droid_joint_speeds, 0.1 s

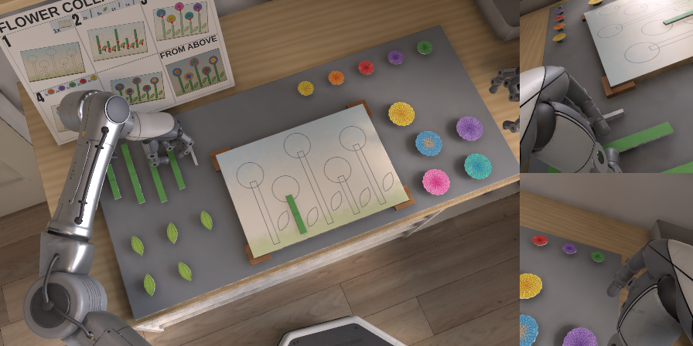R joints 61 99 -54 107 -83 52 -142, 568 -368 159, 2 28 -96, 100 -9 0, 40, tips 13 12 129, 16 89 130, 7 47 80, -11 44 72. L joints 67 58 -53 73 121 -85 -46, 668 286 32, -28 -5 -96, -19 98 0, 6, tips 17 -35 122, 18 -67 124, 6 -46 79, -11 -43 71. Torso joints 575. Base. Camera 250 194 1089, 31 -7 -95, -24 -97 0

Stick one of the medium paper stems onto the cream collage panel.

[0.01, 0.00, 0.01, 0.00, 0.01, 0.01, 0.00, 0.61, 0.000, 0.000, 0.000, 0.000, 0.000, 0.000, 0.000, 0.000, 0.000, 0.000, 0.000, 0.000, 0.04, 0.02, -0.11, -0.02, 0.06, 0.05, -0.06, 0.94, 0.000, 0.000, 0.000, 0.000, 0.000, 0.000, 0.000, 0.000, 0.000, 0.000, 0.000, 0.000, -0.006, 0.000, 0.000, 0.00]
